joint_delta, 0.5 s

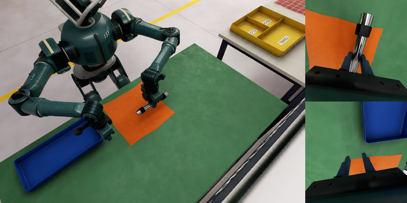R joints 101 39 -92 82 -81 96 -54, 529 -218 983, -1 1 -100, -99 -12 0, 36. L joints 97 20 -91 82 -83 93 -28, 503 61 948, -1 1 -100, 100 0 -1, 27. Torso joints 331. Base. Camera 944 -257 1755, -46 33 -82, 61 79 -2

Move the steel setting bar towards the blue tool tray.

R496497492452488494517500 L476404481428481468527474 B500500500
